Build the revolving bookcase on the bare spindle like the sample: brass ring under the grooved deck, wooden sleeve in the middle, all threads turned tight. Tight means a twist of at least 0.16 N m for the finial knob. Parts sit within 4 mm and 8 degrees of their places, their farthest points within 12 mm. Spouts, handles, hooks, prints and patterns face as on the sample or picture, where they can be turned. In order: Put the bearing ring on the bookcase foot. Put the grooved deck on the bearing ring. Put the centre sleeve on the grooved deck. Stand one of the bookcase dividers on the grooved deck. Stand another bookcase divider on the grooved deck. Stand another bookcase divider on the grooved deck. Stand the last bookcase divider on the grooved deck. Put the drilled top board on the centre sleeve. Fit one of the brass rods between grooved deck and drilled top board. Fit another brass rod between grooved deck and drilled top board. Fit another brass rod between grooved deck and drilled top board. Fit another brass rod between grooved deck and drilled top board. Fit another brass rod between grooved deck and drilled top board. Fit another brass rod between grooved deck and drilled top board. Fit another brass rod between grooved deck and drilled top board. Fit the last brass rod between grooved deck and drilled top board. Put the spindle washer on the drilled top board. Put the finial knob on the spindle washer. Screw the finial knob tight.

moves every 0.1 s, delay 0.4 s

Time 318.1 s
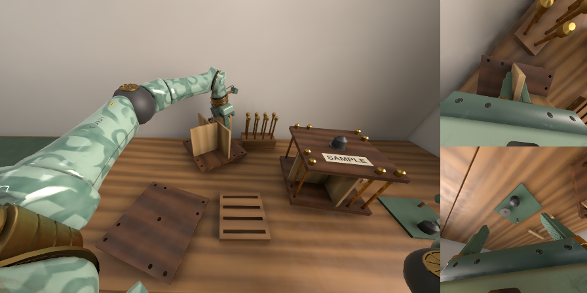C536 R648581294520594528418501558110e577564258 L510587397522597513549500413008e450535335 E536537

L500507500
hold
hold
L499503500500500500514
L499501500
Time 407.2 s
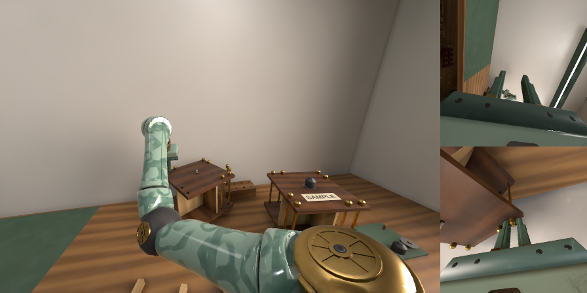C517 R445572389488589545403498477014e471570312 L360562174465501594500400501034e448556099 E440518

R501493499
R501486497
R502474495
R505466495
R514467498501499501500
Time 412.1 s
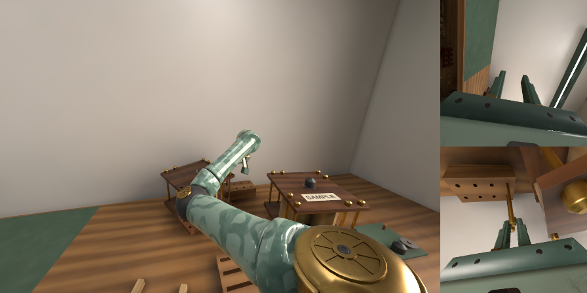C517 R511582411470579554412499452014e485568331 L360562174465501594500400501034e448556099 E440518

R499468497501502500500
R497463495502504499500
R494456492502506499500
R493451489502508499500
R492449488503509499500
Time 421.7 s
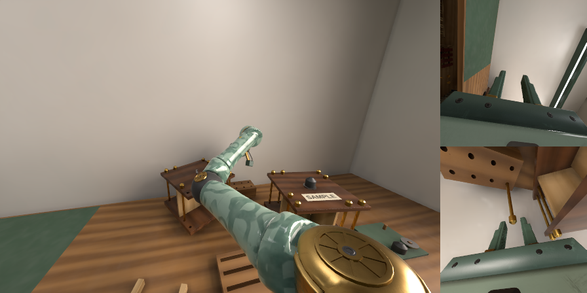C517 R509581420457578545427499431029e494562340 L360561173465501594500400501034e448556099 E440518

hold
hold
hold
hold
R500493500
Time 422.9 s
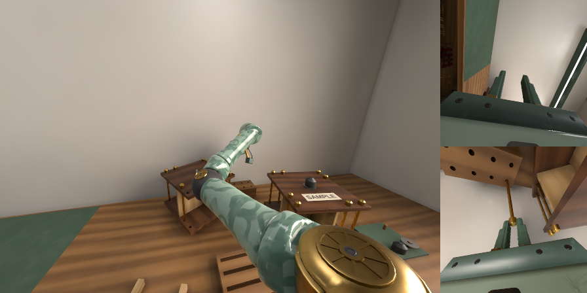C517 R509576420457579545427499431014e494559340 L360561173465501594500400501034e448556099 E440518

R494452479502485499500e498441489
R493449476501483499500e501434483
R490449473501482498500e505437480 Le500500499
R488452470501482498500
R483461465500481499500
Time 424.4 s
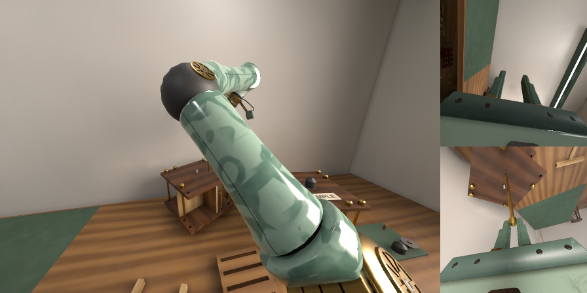C517 R487529376439579504496503400014e491499310 L360561174465501594500400501034e448556099 E440518

R492504486499495500500
R497502494
hold
hold
hold
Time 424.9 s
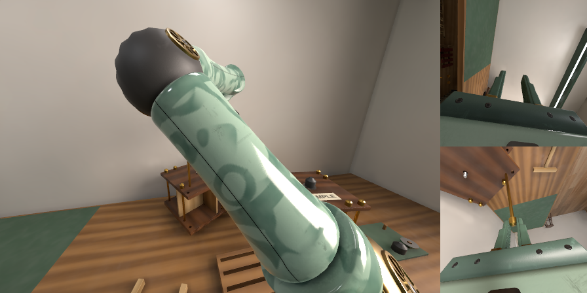C517 R475532357439578488519500402014e487496295 L360561174465501594500400501034e448556099 E440518

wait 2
R501500496
R502500492
R502502490501499500500
R502505492
R502507496
R501507499
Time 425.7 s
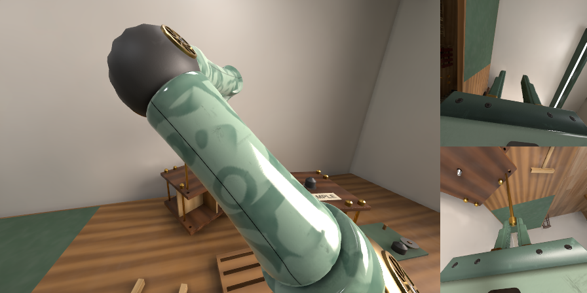C517 R473533355440578486522500402014e486496294 L360561173465501594500400501034e448556099 E440518

hold
hold
hold
R501505500501501501500
R501513500
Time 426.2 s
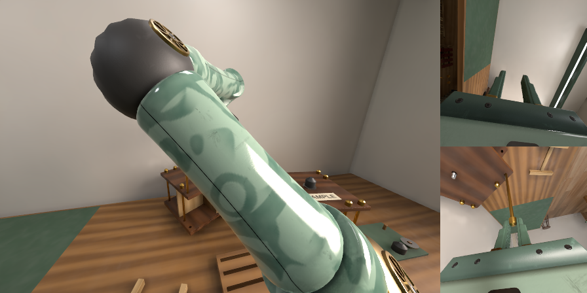C517 R474536352440579486523501403014e485496291 L360561173465501594500400501034e448556099 E440518

R501523500501500500500
R501532500
R501537500
R501539500
R501538500
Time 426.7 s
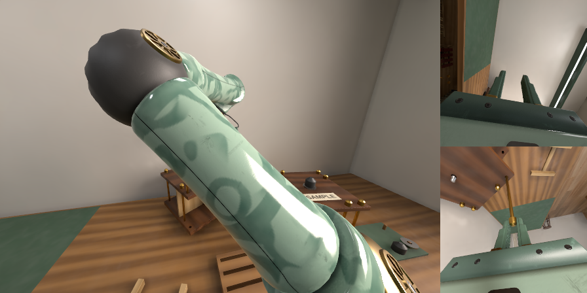C517 R474540352439578488522502402014e483498291 L360561173465501594500400501034e448556099 E440518

R501536500e489518507
R501530500e491515505
R501524500e493513505
R501517500e495510504
R501511500
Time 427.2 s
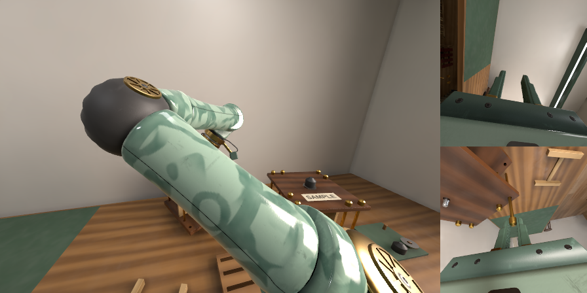C517 R474560352439578487523502403014e476507295 L360561173465501594500400501034e448556099 E440518

R501507500
R501505500
R501503500
hold
hold
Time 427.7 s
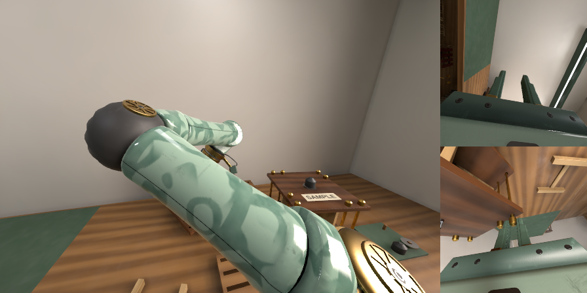C517 R474570352439578487523502403014e473514297 L360562173465501594500400501034e448556099 E440518

hold
R501500500501500500515
hold
hold
R500499500
R501496500
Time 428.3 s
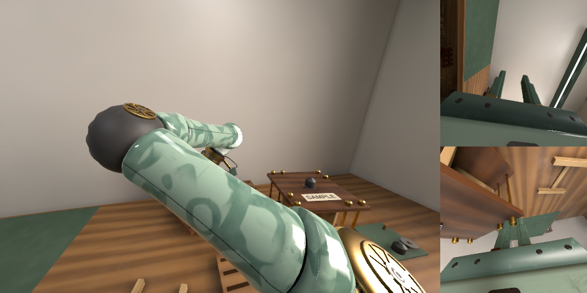C517 R474572352439578487523502403014e473515298 L360562174465501594500400501034e448556099 E440518

R502491500
R504484500
R504476500
R504470502500501499500
R504468505502502498500
R506471511505504496500
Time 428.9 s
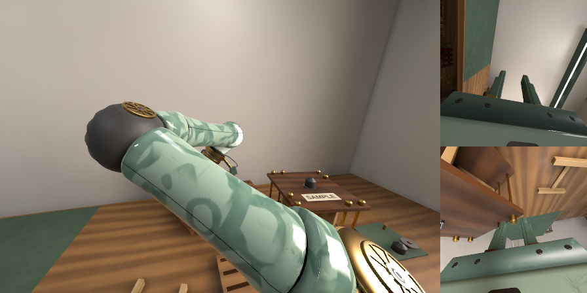C517 R474570352439578488523502403029e473514297 L360562174465501594500400501034e448556099 E440518

R510477517509506494500
R513482522512507492500
R515485526513508492500
R516487528513509492500
R518488528514509491500
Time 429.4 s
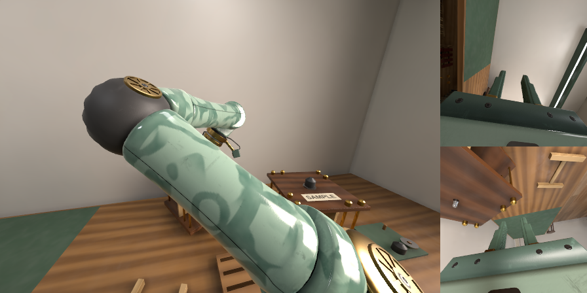C517 R477556354441581493519505402029e476507295 L360562174465500594500400500034e448556099 E440518

R518489528514509491500
R517489527513509491500e494516508
R516490525511508492500e496513508
R514490521510506494500e497513510
R511492517507504496500
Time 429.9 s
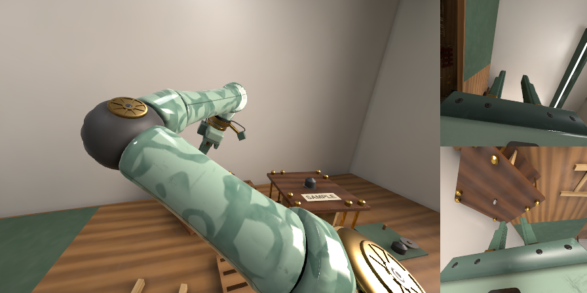C517 R484548368455587520507526404029e473514297 L360561173465501594500400501034e448556099 E440518

R508495512504503498500
R505497507502501499524
hold
R501499501500500500500
hold
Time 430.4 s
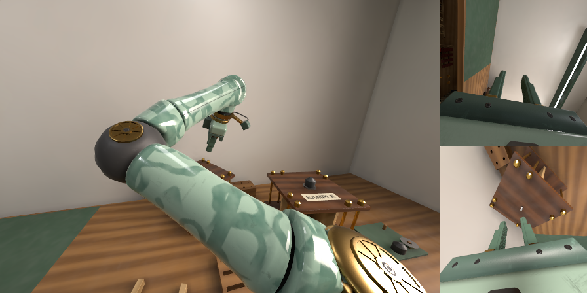C517 R491543379469586540500542409029e471521302 L360562173465501594500400501034e448556099 E440518

hold
hold
R502500500
R508503501500500497500
R519508504499500492500
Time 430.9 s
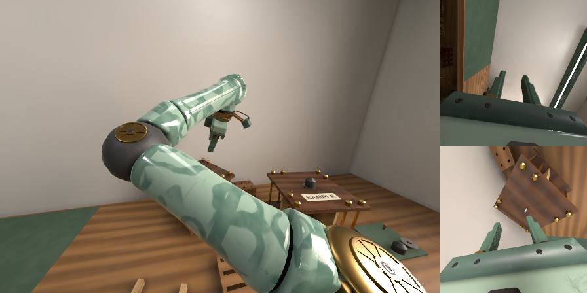C517 R493542382470586542499544410053e471521303 L360561173465501594500400501034e448556099 E440518

R534513506498500486500e504502511
R549517507497500481500e507501516
R563520506495499475500e509503520
R577521504492497470500e511508526
R590518500488495465500e515508530
R601513494483494462500e518511533
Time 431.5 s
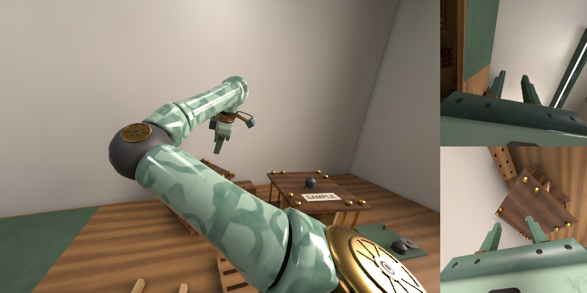C517 R500545384480589541504543410053e472522306 L360562173465501594500400501034e448556099 E440518

R609505488477491459500e522512535
R614496481471488457500e526513536
R616485477464486457500e530517537
R613473474457485459500e535518537
R608464475449484462500e540519536
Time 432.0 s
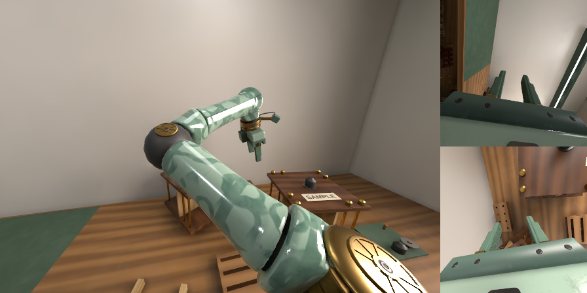C517 R542555385529592526528517406053e479524320 L360561173465501594500400501034e448556099 E440518

R602458478443483465500e543520533
R594456484437483470500e547520530
R586458491433485475500e550521526
R580465498430486480500
R575475502428487485500
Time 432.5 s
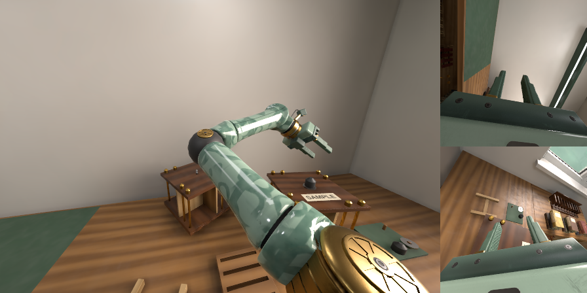C517 R600547375584553490534433434053e497532339 L360562174465501594500400500034e448556099 E440518

R570488503427488490500
R566502502428490495500
R563516497431491499500
R558527490434491503500
R553535481438492507500
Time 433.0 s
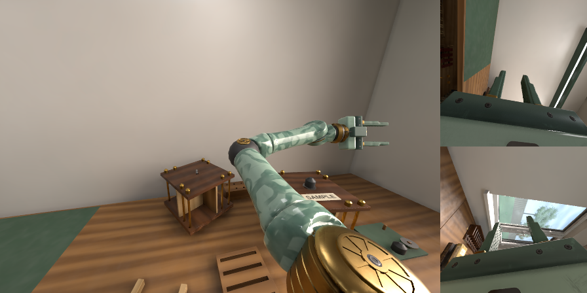C517 R644529372599495490501412548053e523541352 L360562173465501594500400501034e448556099 E440518

R547540473443493509500
R540542466448493511500
R532541461454493512500
R524538459461494513500
R518533460468495513500
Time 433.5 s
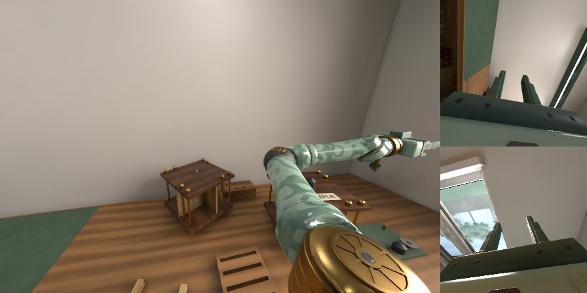C517 R676538369599498517484514598053e551548353 L360562174465501594500400500034e448556099 E440518

R513528464474496512500
R508522470480497510500
R505515477486498507500
R503509485492499504500
R501504493496499502500
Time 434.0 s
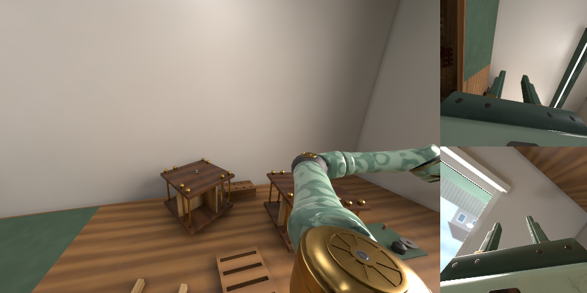C517 R692559350593532518464574557053e570550347 L360562174465501594500400500034e448556099 E440518

hold
hold
hold
hold
hold
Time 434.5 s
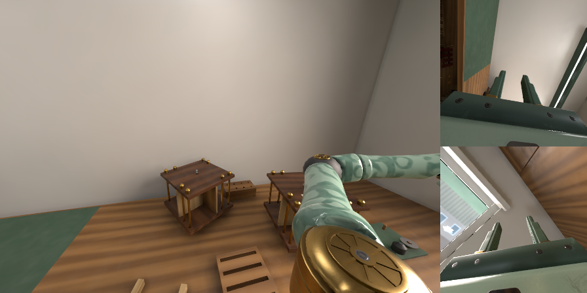C517 R694566339588545512454580538053e575550344 L360562174465501594500400501034e448556099 E440518

R500500501
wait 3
R496505500500500502500
R492509501500500504500
R488513502499500509500
R486515503498500513500
R485517502498500517500
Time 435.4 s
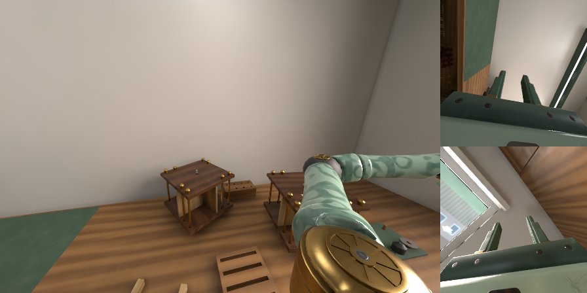C517 R694566339588545513454580537053e575550344 L360562174465501594500400501034e448556099 E440518

R484518502498500519500
R483519501498500520500
R482518502498500520500
R482518502498500519500
R482518502498500519500
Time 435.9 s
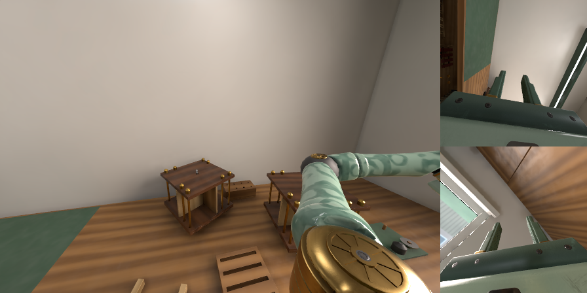C517 R688573340579561511440572535053e574550345 L360562174465501594500400501034e448556099 E440518

R482518502497500520500
R482517502497500520500
R482517502498500519500
R482518502498500519500
R483518501498500520500
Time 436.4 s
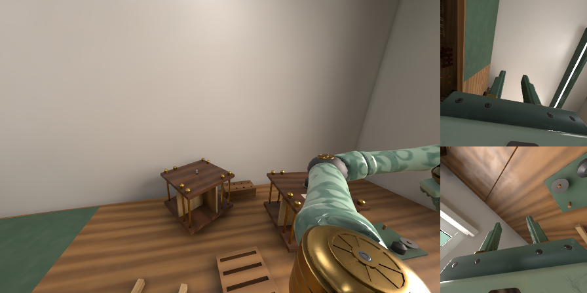C517 R678583341553584508419548532053e579550343 L360562174465501594500400501034e448556099 E440518

R485518501498500520500
R487518501499500517500
R489519501499500514500
R492523500499500510500
R495526500
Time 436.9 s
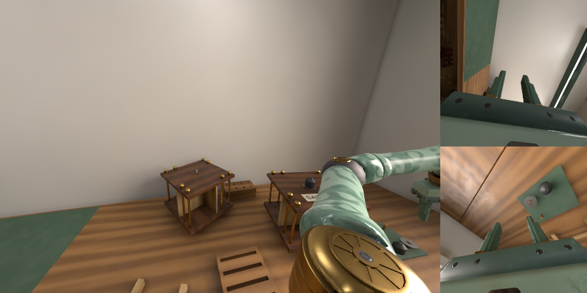C517 R668592342521598503407519531053e586550337 L360562174465501594500400501034e448556099 E440518

R498522500
R499514500
R500507500500500500500
hold
hold
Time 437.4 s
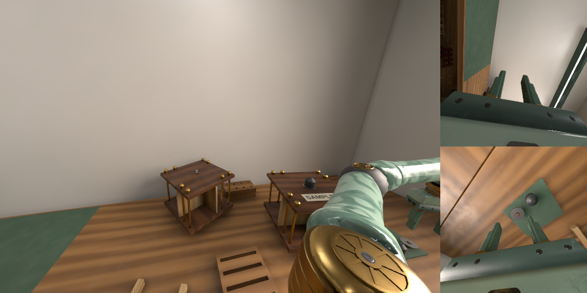C517 R663603342499600501405499531053e592552332 L360562174465500594500400500034e447556099 E440518

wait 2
R500504502
R499509504501499500500
R498512506
R498514506
R498518504
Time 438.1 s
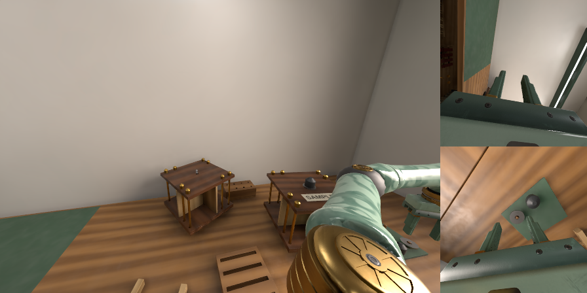C517 R663607342499600501405499530053e592553332 L360562174465501594500400501034e448556099 E440518

R499520502
R500517500
R500512499
R500507499
hold
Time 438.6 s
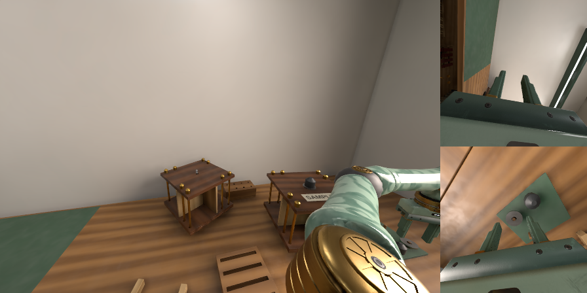C517 R662613345499600502404499530053e591554333 L360562174465501594500400501034e448556099 E440518

hold
R500499500500499500460
R500499500500499500460
R500500500500500500461
hold
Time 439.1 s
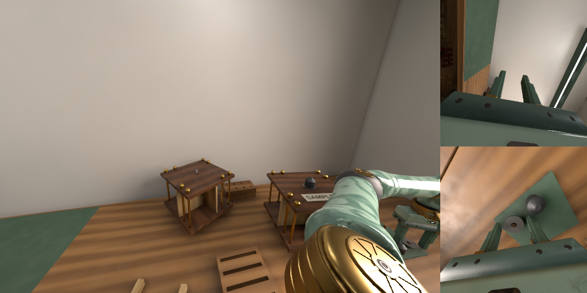C517 R662619345499600502405499530053e592556332 L360562174465501594500400501034e448556099 E440518

hold
hold
R501493500
R500486501
R496481502500499500500
R491478503500498500500
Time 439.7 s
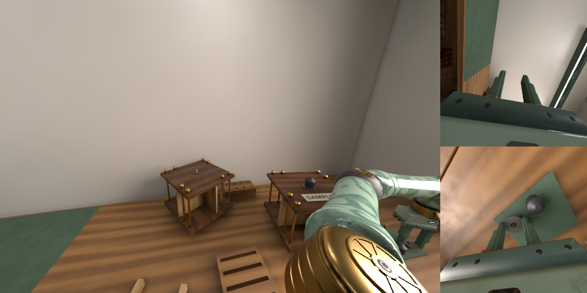C517 R662619345499600502404499529036e592556333 L360562174465501594500400501034e448556099 E440518

R482470506500497500500
R473464510500495501500
R466460513500494501500
R463459513500493500500
R461459514500494500500
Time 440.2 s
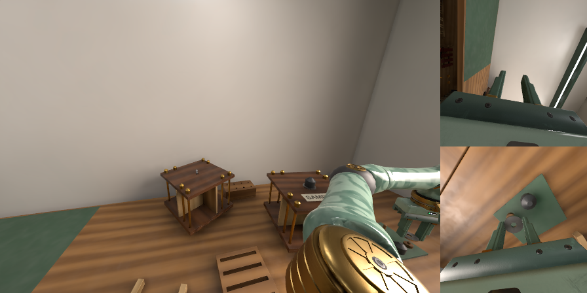C517 R659611346499600502404499527036e589554335 L360562174465501594500400501034e448556099 E440518

R461460514500495501500
R461460514500495501500
R462459514500495501500
R464458514500495501500
R467458513500494501500
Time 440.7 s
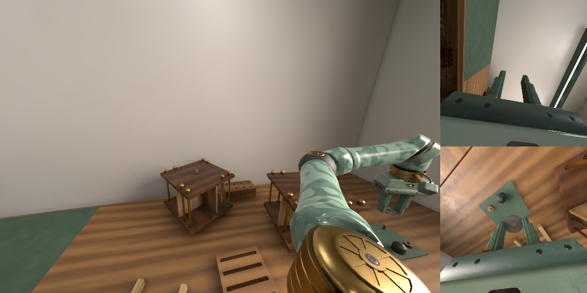C517 R641590352500600502401499517036e572548346 L360562174465501594500400501034e448556099 E440518

R470465511500493501500
R471474510500494500500e474479502
R467488511500494500500e466486503
R461498513500494500500e461497505
R454500516499494500500
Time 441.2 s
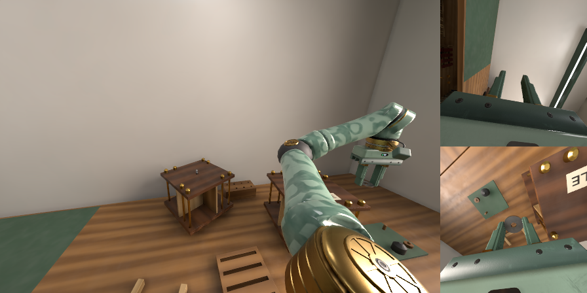C517 R623568359499600502400499507036e558541351 L360562174465501594500400501034e448556099 E440518

R450495517499493501500
R448487517500492501500
R448480516500491501500e457481491
R449478515500491500500e458478488
R449479514500490500500
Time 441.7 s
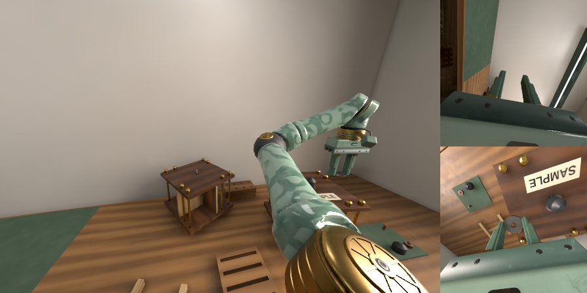C517 R602564366500600502400500496036e539536352 L360561174465501594500400501034e447556099 E440518

R447485512500490501500e460484482
R446491511500491501500e460487480
R445497510500491501500
R444502509500491500500
R444508508500491500500
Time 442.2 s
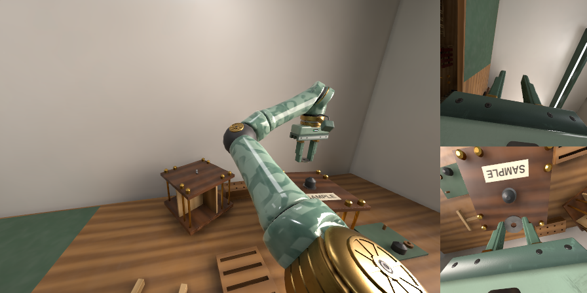C517 R578554373500600502402500481036e516528347 L360561174465501594500400501034e448556099 E440518

R445512507500492501500
R447516506500492501500
R448518506500491501500
R446513506500491501500
R445504507500491501500
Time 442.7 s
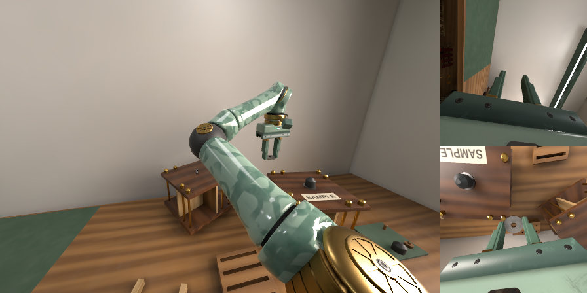C517 R545554378500600502407500464036e496527337 L360561173465501594500400501034e448556099 E440518

R448495507500492500500
R451490507500493500500
R454496506500493501500
R456506506500493501500
R455513506500492501500
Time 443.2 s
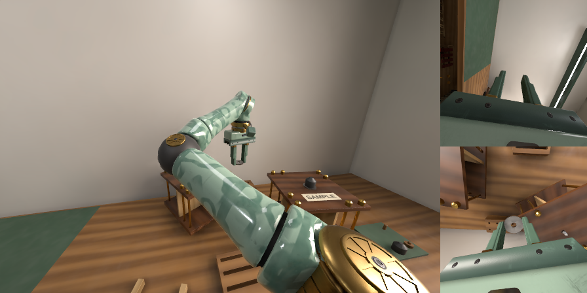C517 R517560381499600501414500449036e481531325 L360561173465501594500400501034e448556099 E440518

R453514505500492500500
R458511504500492500500
R467508503501493501500
R480506502501496501500
R491505501500498501500
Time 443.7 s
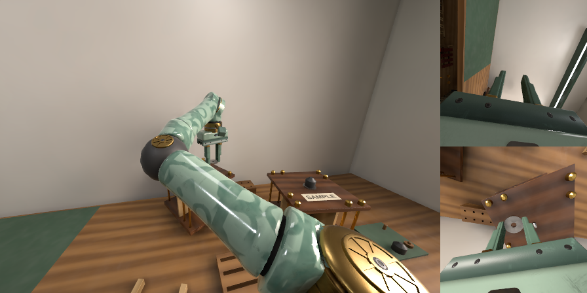C517 R492562384499600501421500438036e476530318 L360561173465501594500400501034e448556099 E440518

R497503501
hold
hold
hold
hold
